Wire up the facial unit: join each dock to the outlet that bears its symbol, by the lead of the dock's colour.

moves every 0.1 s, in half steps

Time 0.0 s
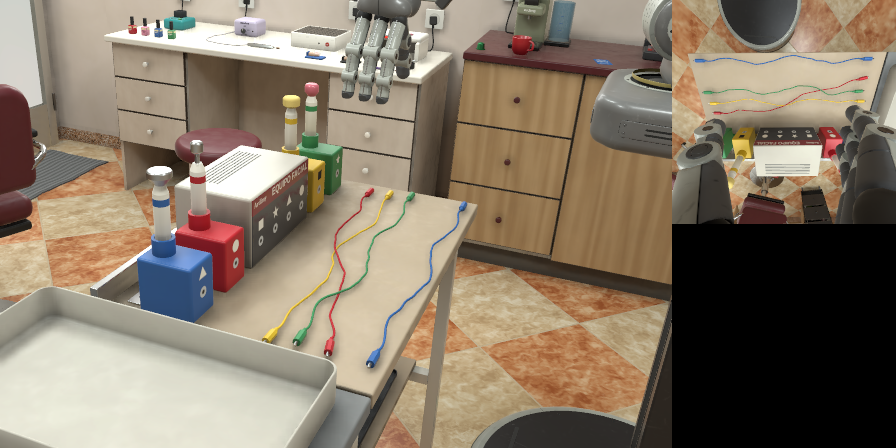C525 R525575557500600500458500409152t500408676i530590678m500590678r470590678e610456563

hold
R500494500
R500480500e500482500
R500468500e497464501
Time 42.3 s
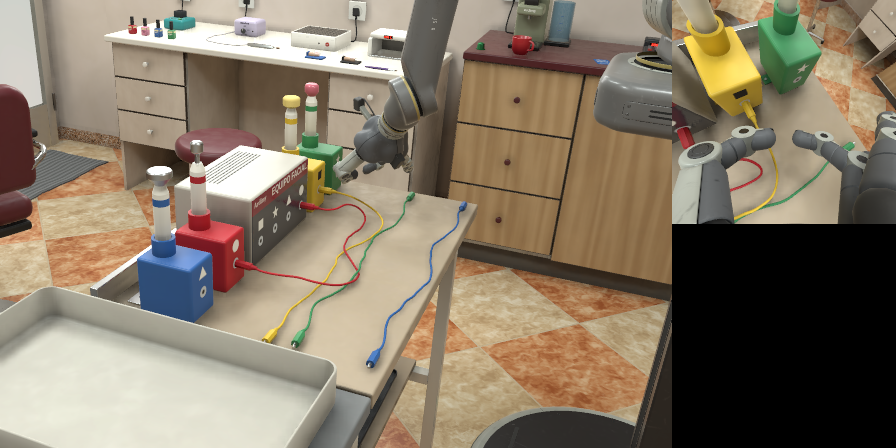C525 R520641614473577557582488556019t500478658i530621660m500520660r470619662e561492561

R532496511504544500500
R534498512503544499500r500502498
R536498513500542500500
R538500513500544500500
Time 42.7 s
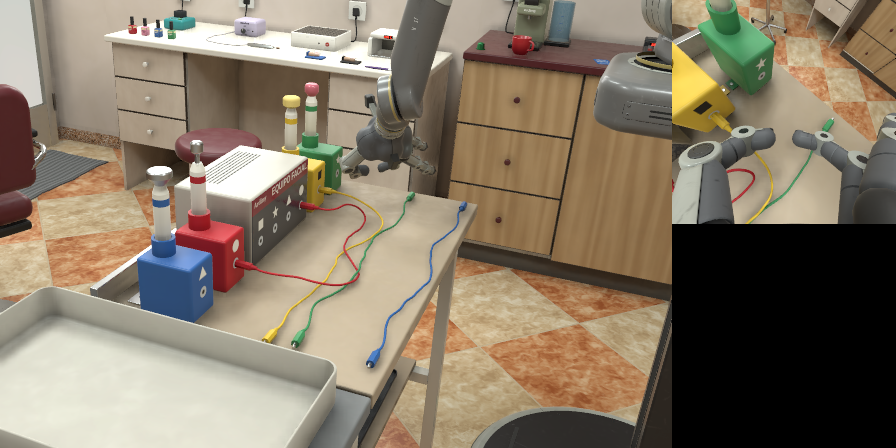C525 R527640616490576564595488530019t500477658i530625657m500520660r470623658e561493556

R539500516501544498500r500503497
R544502518501548498500
R548504520501552498500
R546512519501552498500
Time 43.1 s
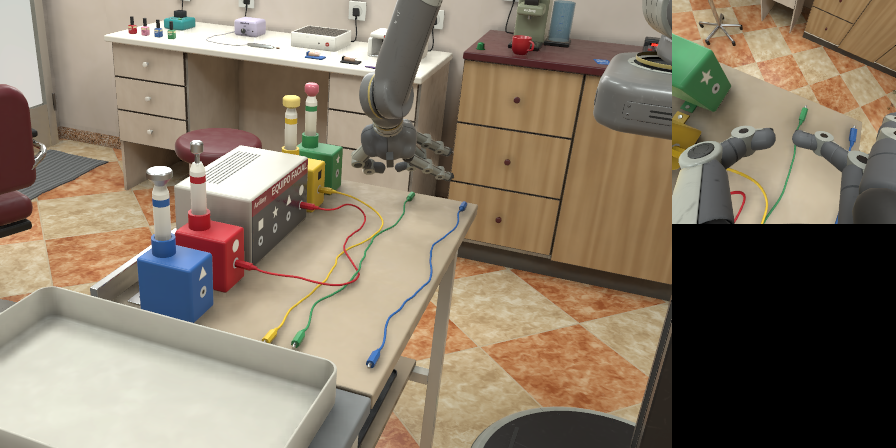C525 R538640620516576563599488490019t500477658i530625657m500520660r470622659e560495563

R541522521500550500500
R534530523500544500500
R526534521498538499500
R518536520498530499500
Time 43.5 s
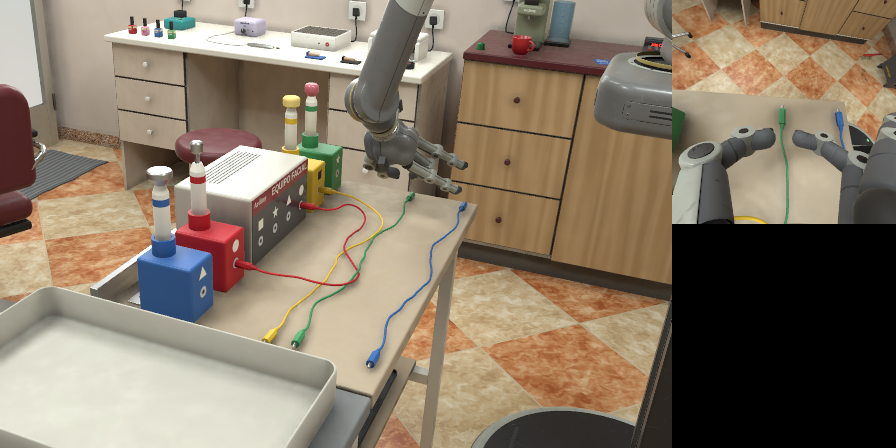C525 R545645624534576555591487461019t500477658i530625657m500520660r470622659e558503572

R510534517500520500500e494538541
R505520509500510500500e499520528
R501506503e500508511
R500500500500500500500
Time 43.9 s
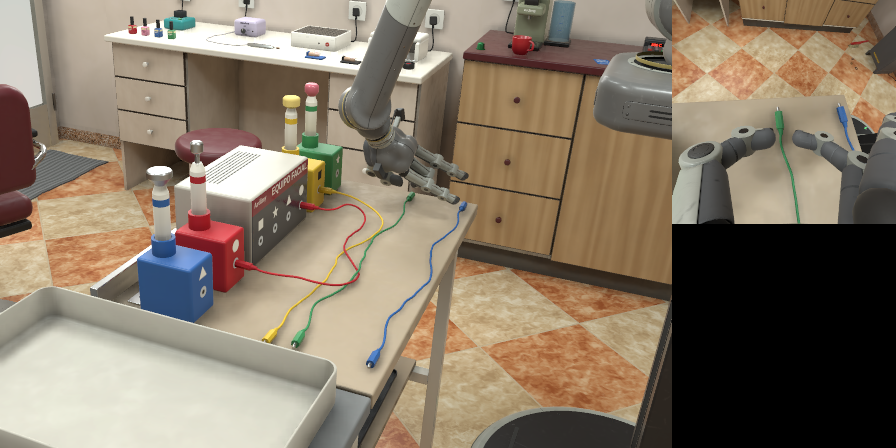C525 R547651627542576549585487449019t500477658i530625657m500520660r470622659e557508578

R500498500
hold
hold
hold
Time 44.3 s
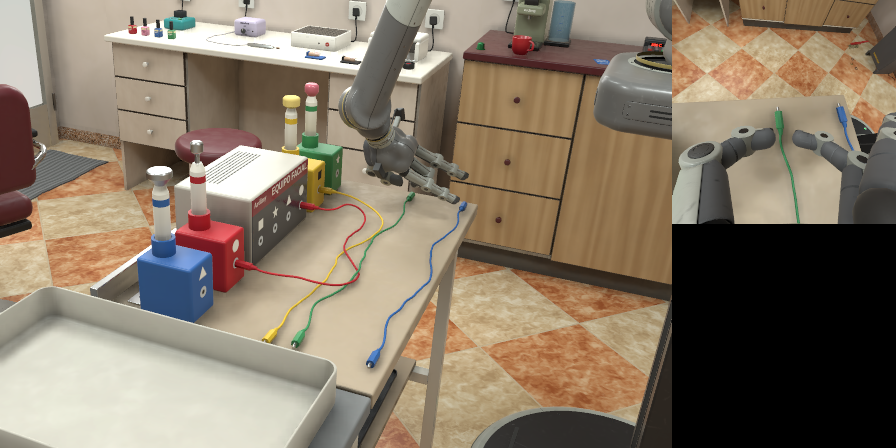C525 R547651627542576549585487449019t500477658i530625657m500520660r470622659e557508578

R506514511500502500500
R511530522
R511538522502502501500
R507538514502502501500t500504500m500495500r500502498
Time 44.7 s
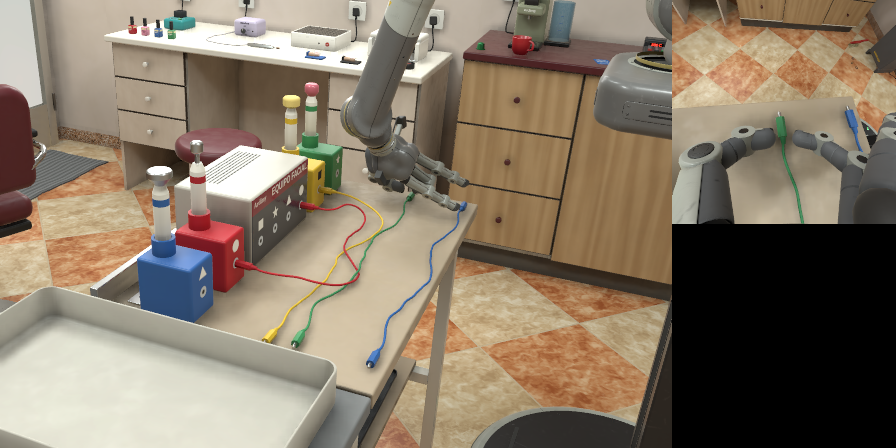C525 R549656630542576549584487447019t500477658i530625657m500520660r470622659e556513580

R504530506t500505500
R503522503m500495500
R501512503t500504500m500495500
Rm500495500
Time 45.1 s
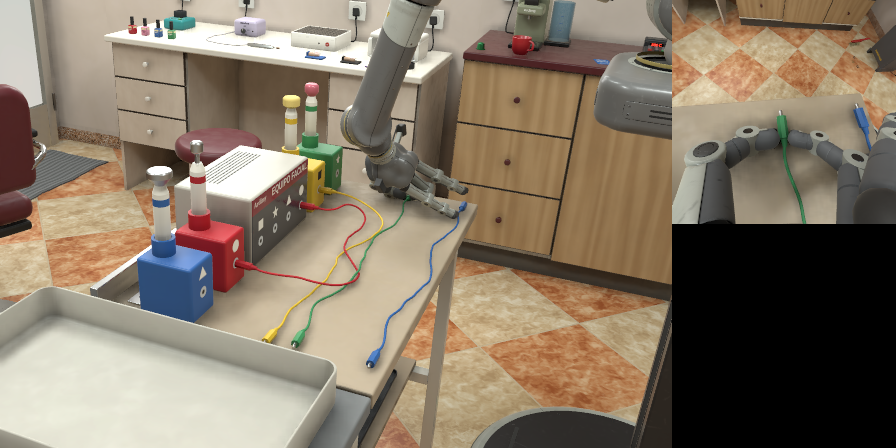C525 R549661631542576549584488447008t500483657i530625657m500515660r470622660e555518581

Rt500503501m500500499
Rt500502498m500493496
Rt500510494i500497503m500480488r500499500
Rt500517488i500493506m500470479r500496503
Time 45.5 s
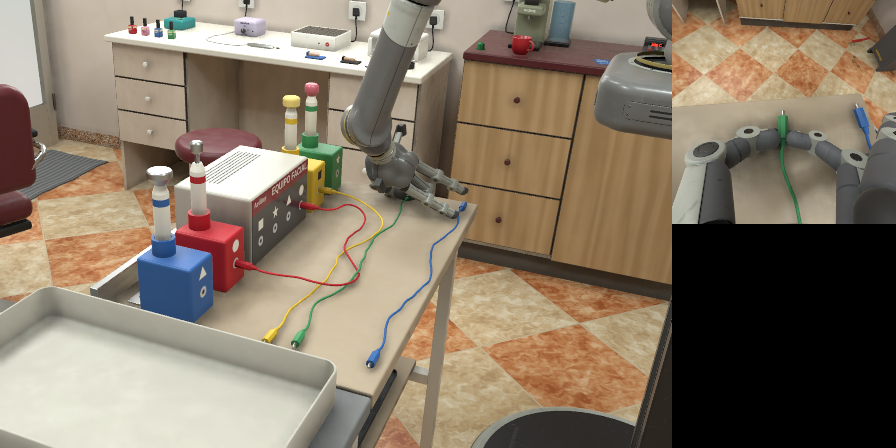C525 R549661631542576549584488447006t500483657i530624658m500513659r470621660e555518581

Rt500520487i500491508m500468476r500492506
Ri500492506m500468476r500492506
Rt500521486i500492506r500492506
Ri500493505m500468476r500493506
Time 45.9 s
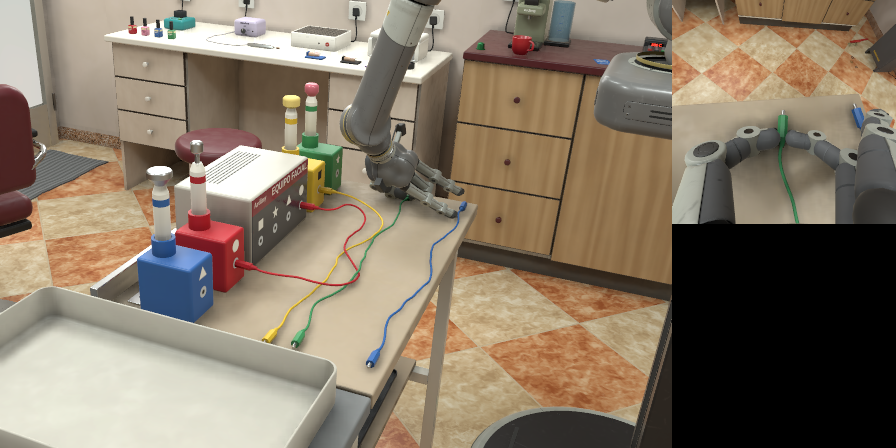C525 R550661631543576548584486447006t500483658i530610669m500512660r470615665e555517582

R500502500r500493505
R500490500503498503500
R499472502503494503500
R498454499501482503500t500521485i500502499r500493505
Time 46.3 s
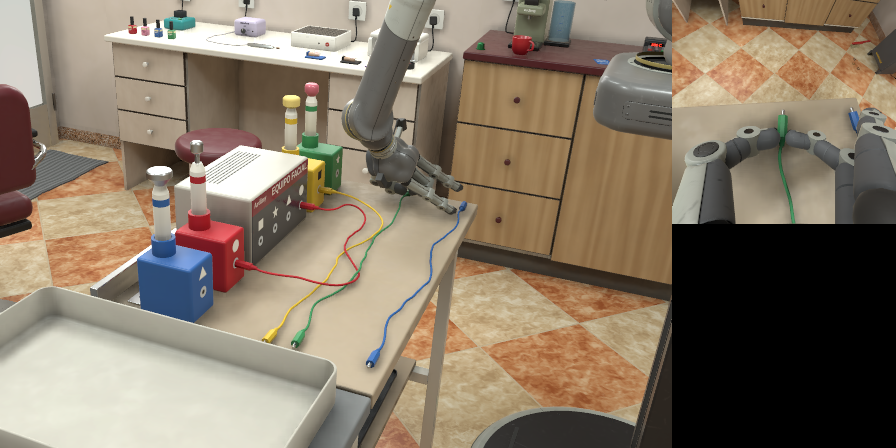C525 R549658631542576550585487449005t500483658i530606671m500512660r470610669e556514581

R499444497502470501500t500519487i500501499m500472479r500493504
R497450497502458501500t500515490i500498501m500476484r500492505
R497464497502450501500t500512492i500497502m500481488r500495503
R496478498503448499500t500510494i500495503m500484491r500496502
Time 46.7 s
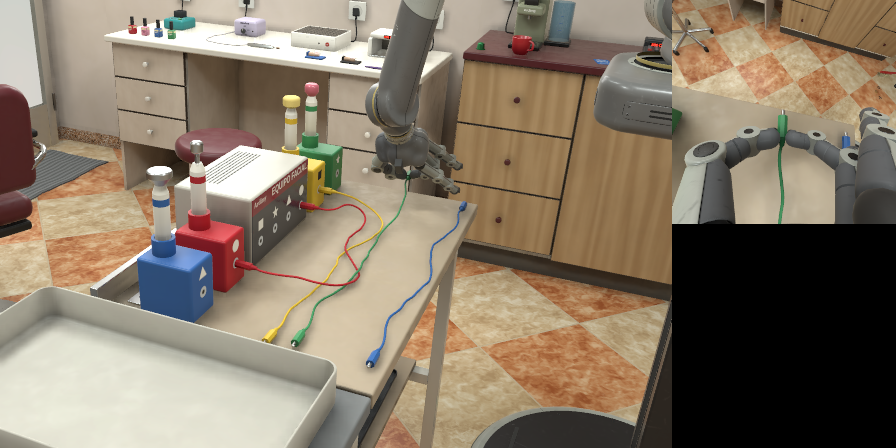C525 R548647631521576562597488481006t500483658i530605672m500512660r470602674e558502571

R496484498501450498500t500512492i500498501m500481488r500499500
R497490497500456500500t500514491i500502499m500477485r500500499
R494494498500460500500t500517489i500502499m500475482r500499500
R496496498500462500500t500516489r500497501e502494484
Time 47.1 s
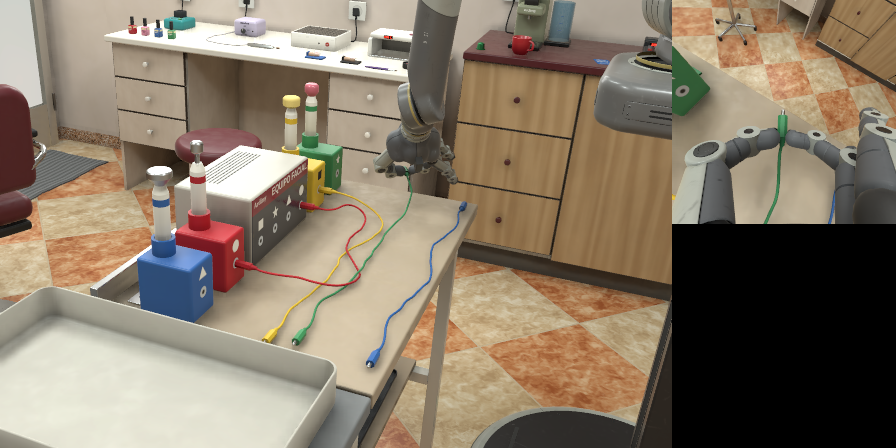C525 R547645630501576565598487514006t500483658i530605672m500512660r470600674e558499559

R496496498500464500500t500513491i500501499m500479486r500494503e508488518
R496498500500462500500t500515490i500502499m500476484r500495502
R494500500500460500500t500517489m500473481r500496502
R493502497500454500500t500519487i500504497m500470478
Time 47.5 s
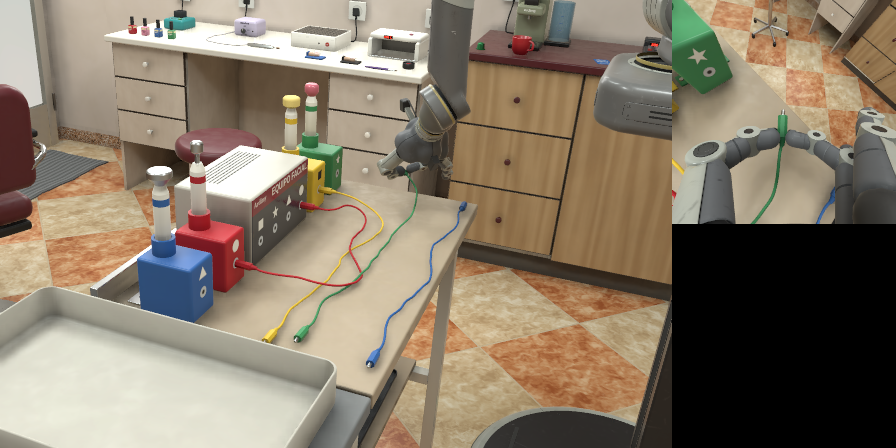C525 R546645630485576563591487538006t500483658i530604673m500512660r470595676e560496565

R490504498500450500500t500521485m500468475r500499500
R484506502499448502500e521498593
R475508503499446502500
R459510509499446502500
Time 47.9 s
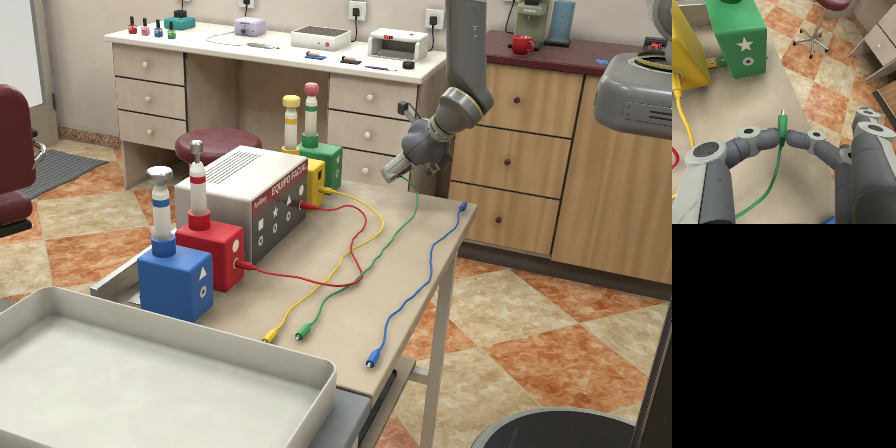C525 R542646630462576553570486570005t500483659i530602674m500512660r470594677e563496582

R444516516499448502500
R434518523500456500500
R430516528498466499500
R438514524498478499500
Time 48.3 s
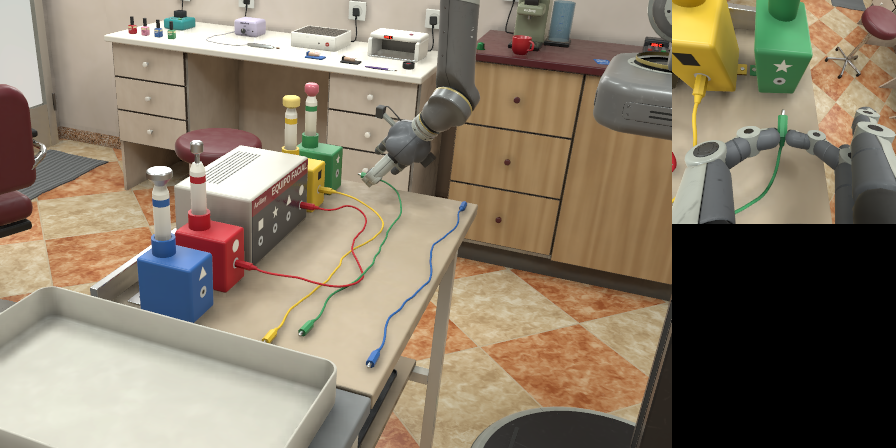C525 R526650635446576536542487590005t500483659i530601674m500512660r470594676e566499594

R454510518500486500500
R474504511
Rt500520486m500469476
Rt500517489i500504497m500473481r500497501
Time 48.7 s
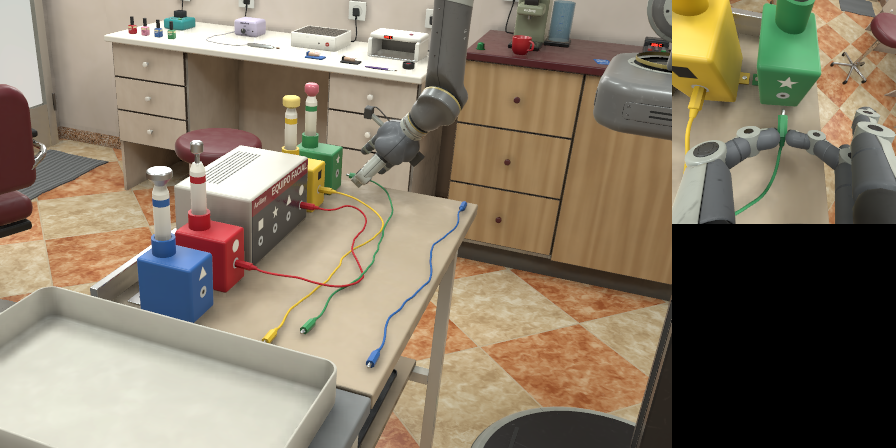C525 R521651636445576534539487591005t500483659i530601674m500512660r470594676e567501596

Rt500514491i500502499m500478485r500493503
Rt500511493i500503498m500483489r500494502
Rt500510494i500505497m500484490r500499501
Ri500505497r500503499
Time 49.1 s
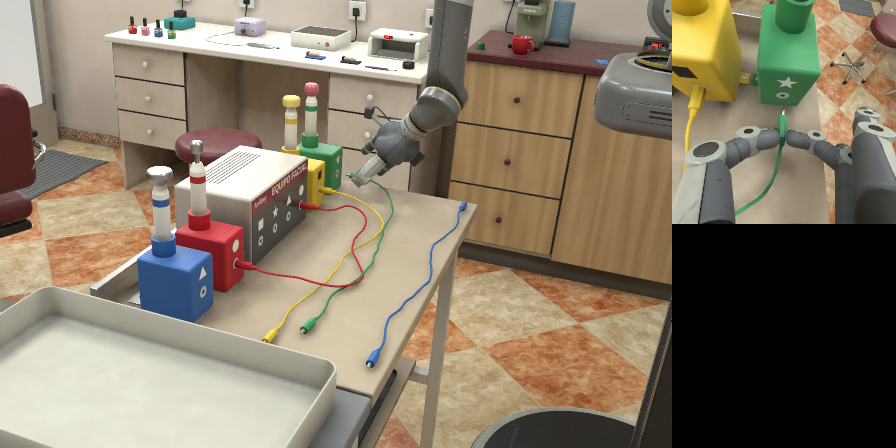C525 R521651636445576534539487591005t500483659i530601675m500512660r470588679e567501597

hold
Ri500505497r500503499
R498500499
R488500504500498500500
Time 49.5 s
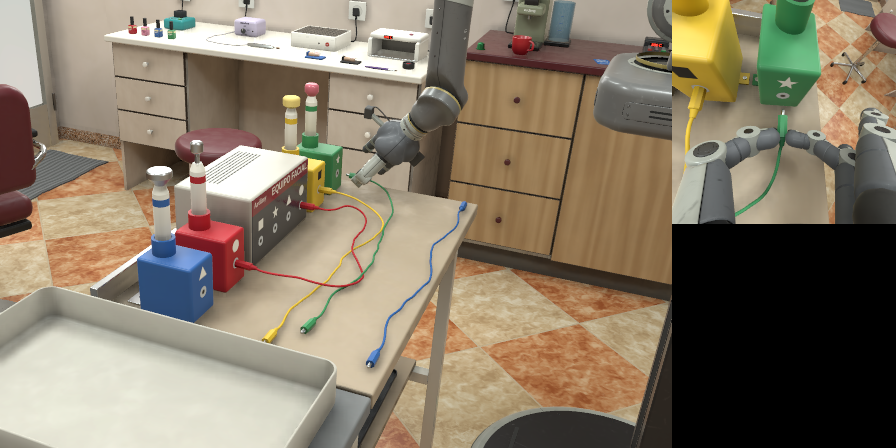C525 R521651636445576534539487591005t500483659i530607671m500512660r470593677e567501597

R475500509500496500500i500501499r500502499e496506498
R476500512
R482498508
R490498504
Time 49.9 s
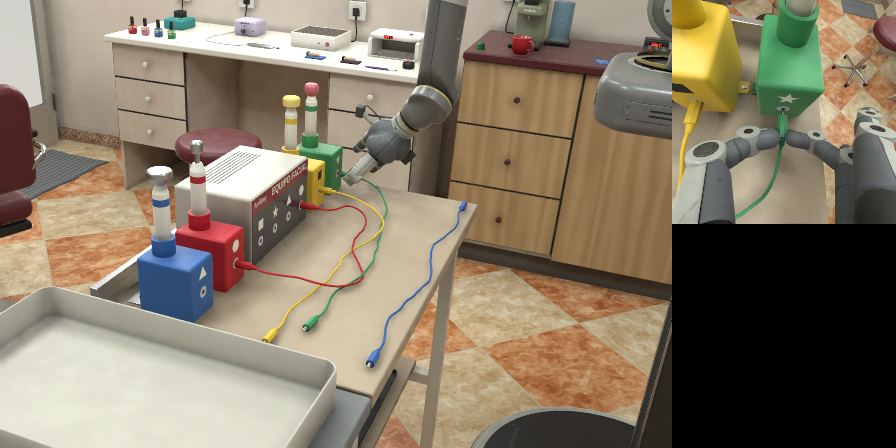C525 R517651638444576533537487592005t500483659i530603673m500512660r470594676e566502596

R492498503
R495500502
R495500502t500511493m500482488
R492498503t500513492m500479486
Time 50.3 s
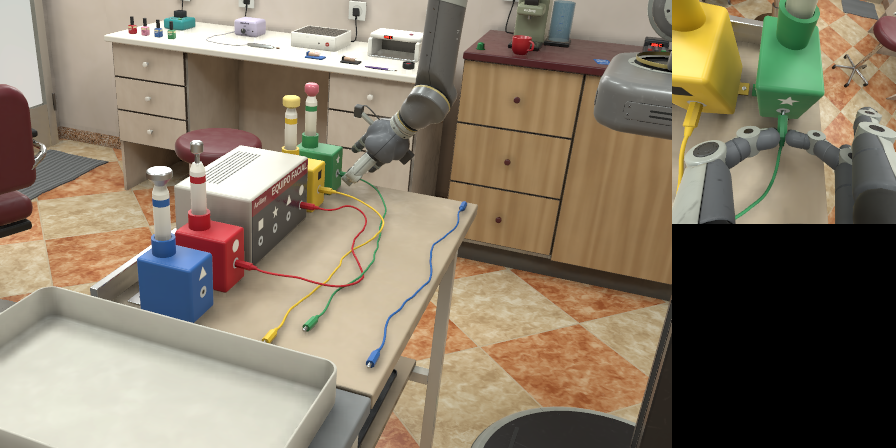C525 R516651638444576533537487592006t500483658i530603674m500512660r470595676e566502596

R490498504t500516490m500476483
R490498504t500518488m500473480
R487498505t500519487m500470477
Rt500521485m500468474
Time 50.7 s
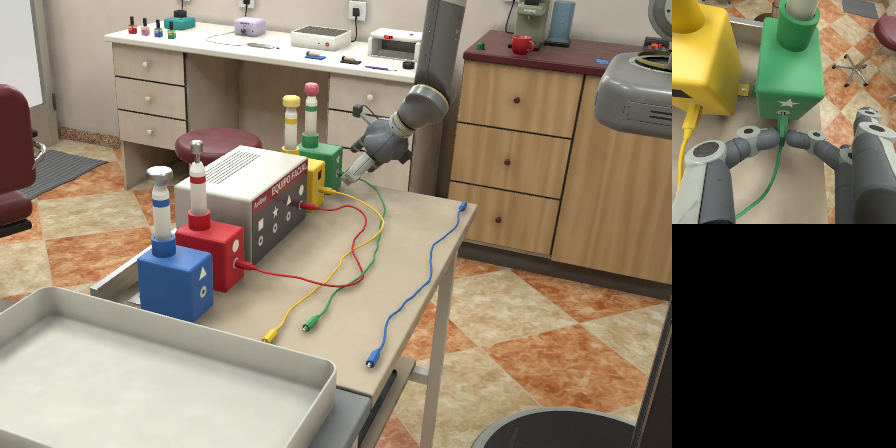C525 R515651639445576533537487592006t500483658i530603674m500512660r470595676e566502596

hold
hold
R489498506
R487498505
hold
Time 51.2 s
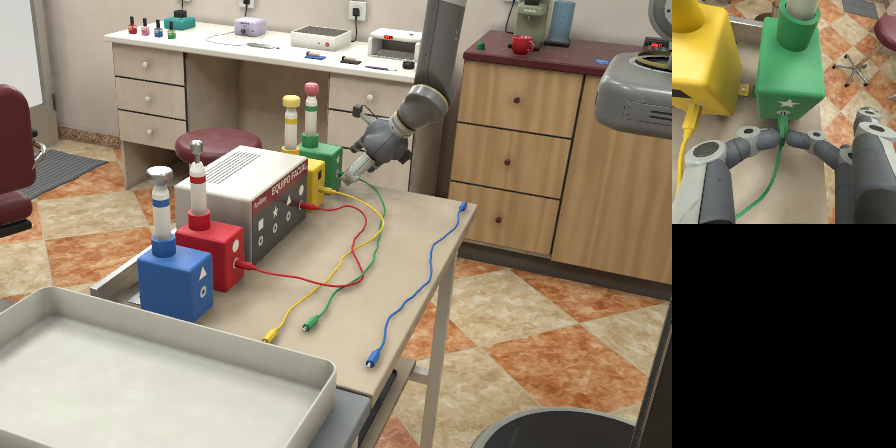C525 R515651639445577533537487592006t500483658i530603674m500512660r470595676e566503596

hold
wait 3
R491498505t500511493i500503498m500482489
R497498503502500505500t500501500i500501500m500499500
R499500502508500518500t500498500m500501500
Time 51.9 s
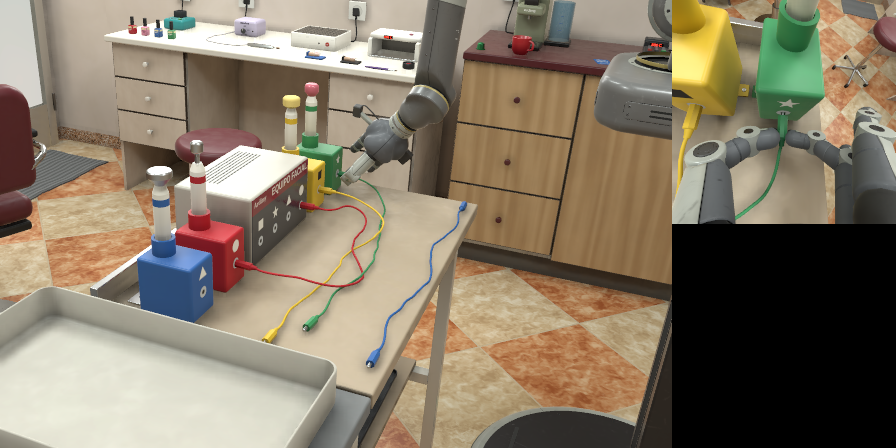C525 R515651639444575534537487592006t500483659i530602674m500512660r470595676e566503597

R500504500512500533500t500497500m500503500
R505510498516502541500t500495500m500504500e494572536
R508510497518502542500i500506496m500506500r500509496
R508512497518500542500t500498500i500514491r500519490
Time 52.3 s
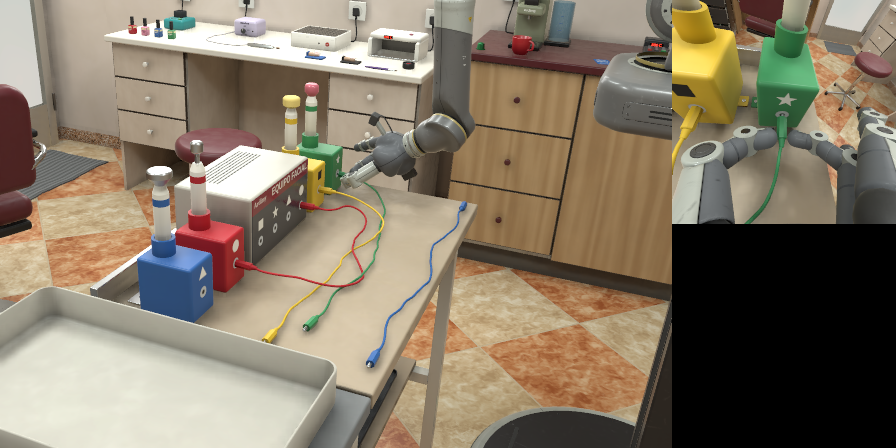C525 R515652639429557540541488590012t500479659i530603673m500515660r470595676e565516604

R505510498516500539500t500500499r500523486
R505506498512502524500i500512491r500519487
Ri500510492r500510492
Rt500501500i500508493r500507494
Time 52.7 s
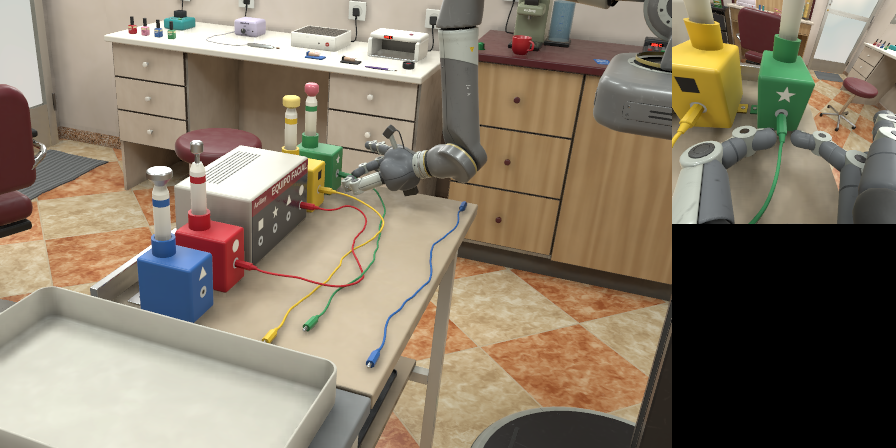C525 R516653638419537546544488589016t500479658i530619662m500518660r470620661e567529611

Rr500504496
R500500500499500502500i500503497r500504497
R500500500
hold
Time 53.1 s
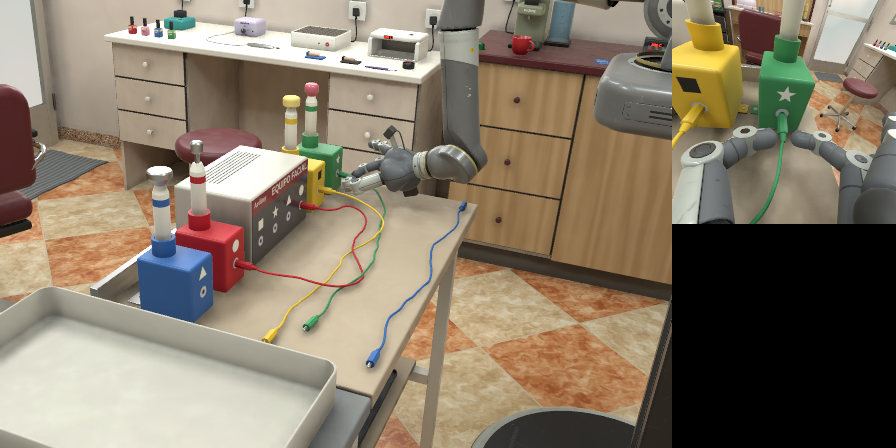C525 R516653638419536545544488589016t500479658i530624657m500518660r470624658e568529611

hold
R500502500501500503500t500505500m500495500
R500502500502498505500
Rm500495500
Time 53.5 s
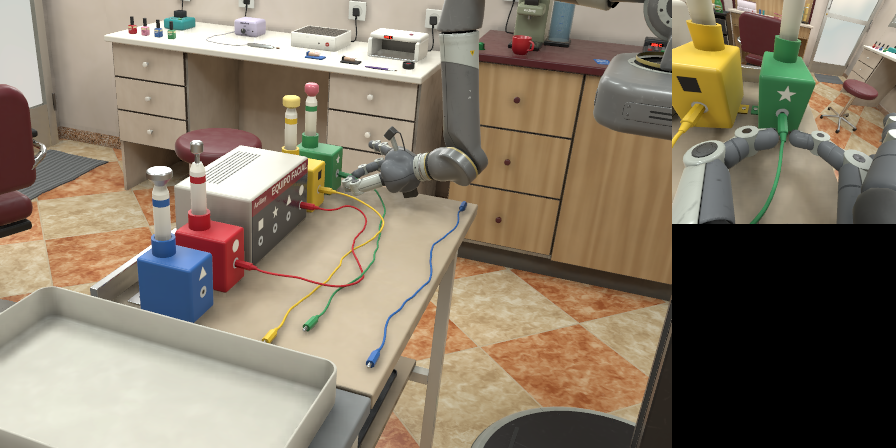C525 R516653638418535545544488589012t500481658i530624657m500516660r470625657e568531612

R500500500500500500500t500501500m500495500
R497496501497500490500t500498500m500498500
R495492502494498483500t500506496i500497503m500488493r500498502
R490492504t500510494i500494505m500485490r500495505e488464476
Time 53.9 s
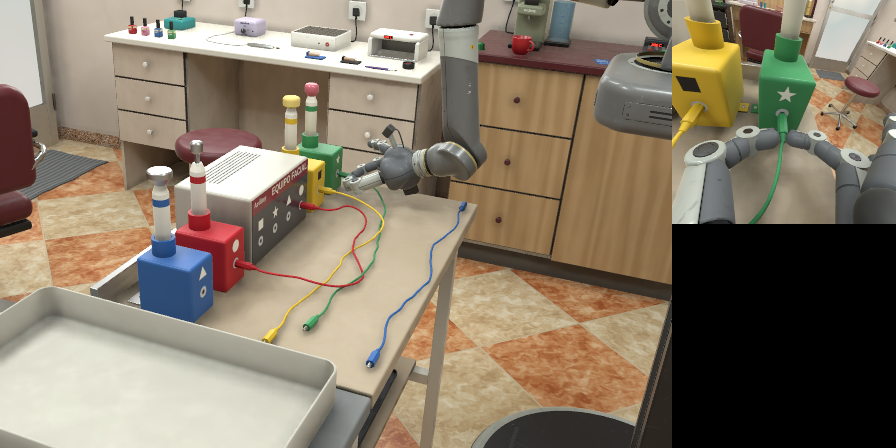C525 R516653638420540544543488590006t500482658i530624657m500512660r470624657e567526610

R484496507t500509495i500493506m500488493r500494505e489486480
R479498509i500492506m500487493r500495504e495494491
R477498510500500500500t500510496i500492506m500486493r500495504
R479498509t500510495i500493505m500485492r500494504
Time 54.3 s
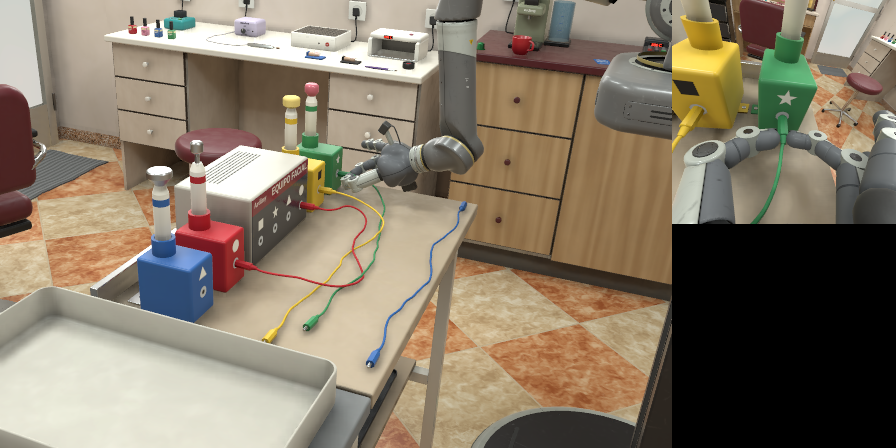C525 R515653639420542543542488590007t500483657i530615664m500513659r470618663e566525608

Ri500494504m500484492r500494504
hold
Rt500512494i500497502m500483491r500495503
hold
Ri500497502m500482490r500496503
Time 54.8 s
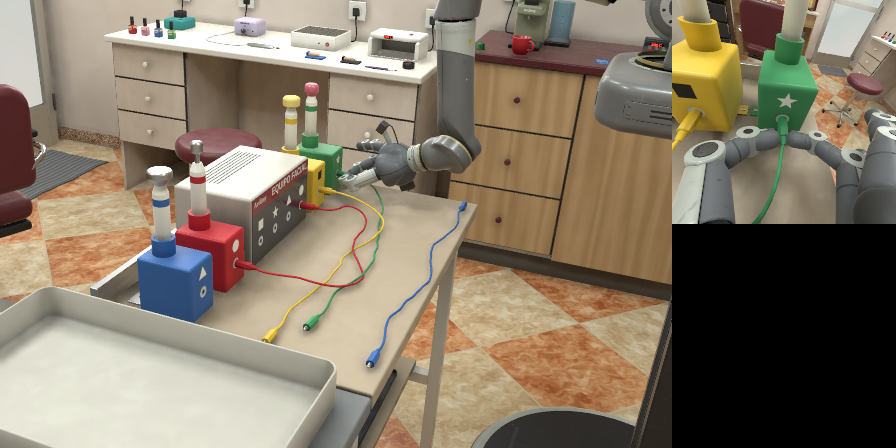C525 R514653639420542543542488590006t500483657i530609669m500513659r470610668e566525608

Rt500510495i500498501m500485493
R495500502t500503499i500500499m500495498r500501500
R498498499501500498500t500499500i500502499m500501500r500502498
R506484490497500492500t500498500m500502500
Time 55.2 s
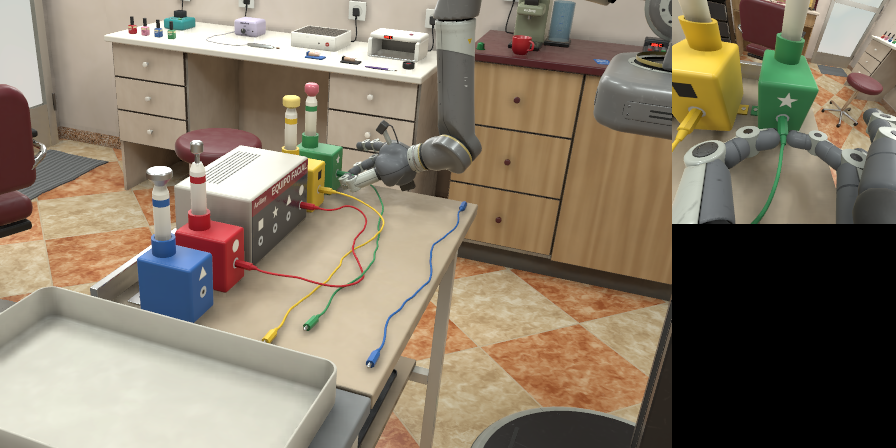C525 R514652639421543543542487590008t500482658i530609669m500514659r470609669e566524608

R514468476493496484500t500496500m500503500r500501499
R520458446493486480500t500495500m500504500
R521456418493476480500i500505496m500505500r500506496e501416455
R510464396495464487500t500498500i500510493r500509493e500436459
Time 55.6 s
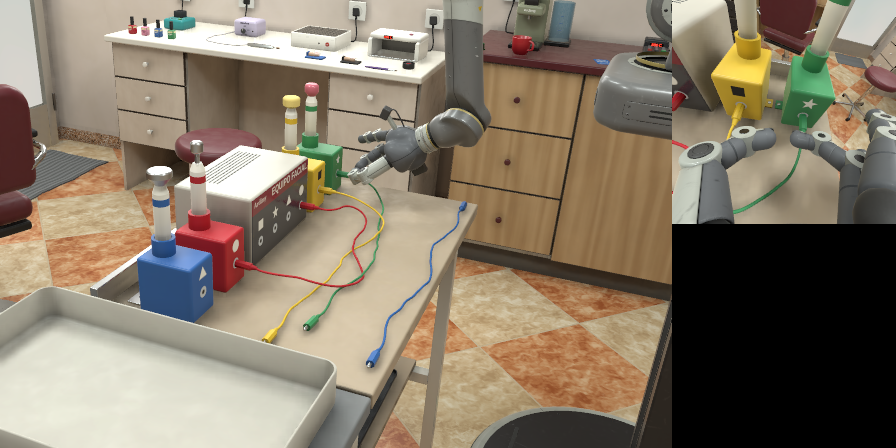C525 R518644625422555530528487595017t500478657i530612667m500518659r470613666e566508601

R497472384497454492500i500512491r500511492e499458465
R491482380500452496500i500509493m500501501r500509493e493472465
R486486375500454496500i500505495m500501501r500506495e492480462
R485490373500458496500i500503497e488480454
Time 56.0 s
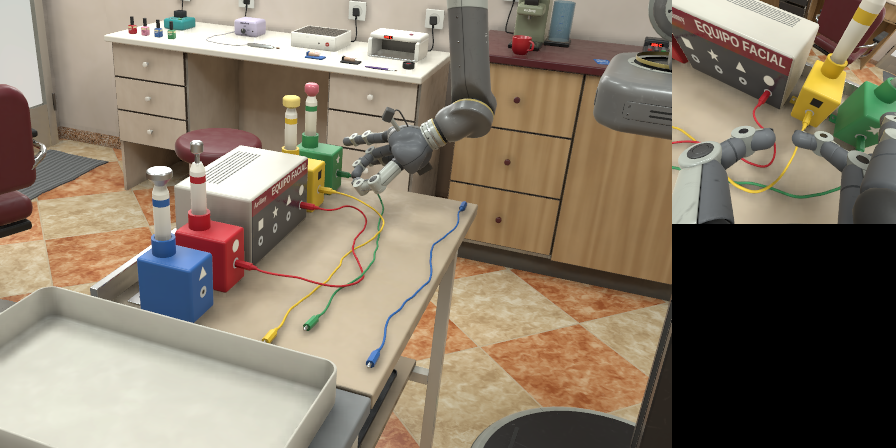C525 R516640601419558506498487599019t500477657i530622659m500520660r470623659e565501592

R487492374500460494500e488482445
R487494374500460494500i500502499r500501499e487480441
R489496374501462492500e489480433
R489498374502466490500e491478427
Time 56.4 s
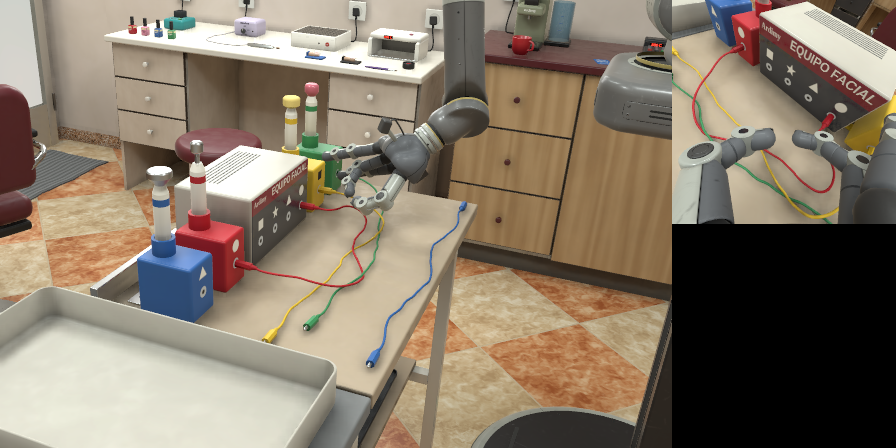C525 R513639573424562483468487594019t500477657i530625657m500520660r470624657e562497579

R489498374502468490500e495478427
R489500374504468491500e496482425
R486504375506468491500e499486424
R482508376506468491500e498494426
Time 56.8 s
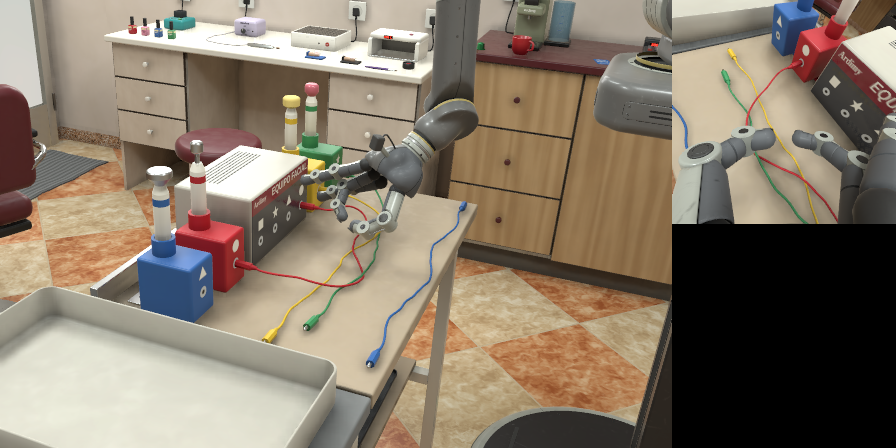C525 R510640541436569466443487581019t500477657i530625657m500520660r470624657e561493562

R482516376506468491500e497502428
R478522379506470491500e495512433
R477528387506474491500e494520439
R475530401507478494500
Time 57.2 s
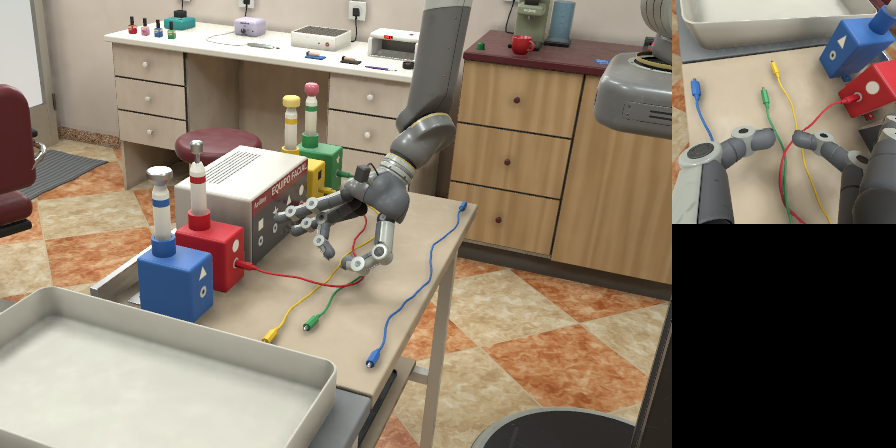C525 R506645515449574457426487566019t500477657i530625657m500520660r470624657e560496547

R479530420506482496500
R481526440503486497500
R486522460501492498500
R491512479500496500500
